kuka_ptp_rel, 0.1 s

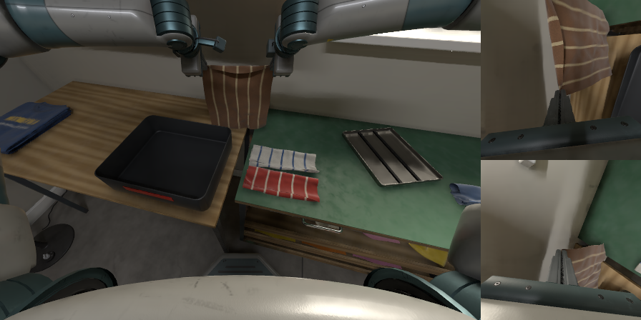R joints 119 30 -109 111 -122 71 0, 740 -116 309, 79 -1 -62, -62 0 -79, 3. L joints 112 34 -100 112 55 -76 -6, 741 132 309, 79 0 -61, -61 0 -79, 2. Torso joints 634. Base. Head 0 52. Camera 131 0 552, 61 0 -79, 0 -100 0

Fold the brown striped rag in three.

R: PTP_REL {A1 -0.06, A2 0.13, A3 -0.02, A4 -0.03, A5 -0.03, A6 -0.12, A7 -0.08}
R: GRIP(5.3)
L: PTP_REL {A1 -0.03, A2 -0.17, A3 -0.02, A4 -0.15, A5 0.01, A6 -0.02, A7 -0.01}
L: GRIP(0.0)
SET_base({forward 1.3, left -1.8, turn_left -0.39})
